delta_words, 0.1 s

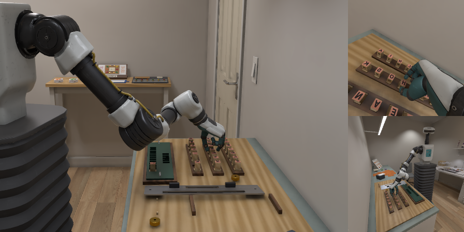R 151 487 1354, -1 98 21, 100 0 5, 14, tips 15 26 124, 15 67 125, 6 43 74, -10 40 66, -21 39 59. Base. Camera 546, 0 26 97, 100 -1 0

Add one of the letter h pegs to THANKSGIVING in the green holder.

R down 7 tipaway 0 open 1t500500500i500500500m500500500r500500499l500500500 B500500500
